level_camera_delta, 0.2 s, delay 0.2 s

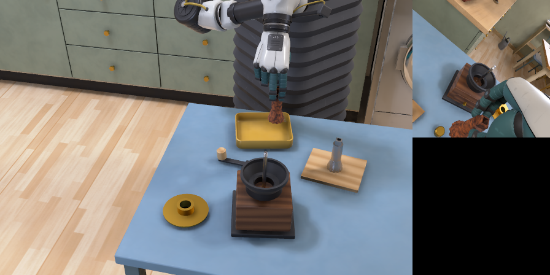R 148 685 1049, 0 100 -1, -19 -1 -98, 15, tips 15 31 124, 24 60 125, 6 61 125, -10 43 56, -22 41 51. Base. Camera 902, -2 61 79, 100 3 0

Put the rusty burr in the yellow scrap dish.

R487561605501503500486t502521493i498491497m500490495r500500500l501499501 B500500500
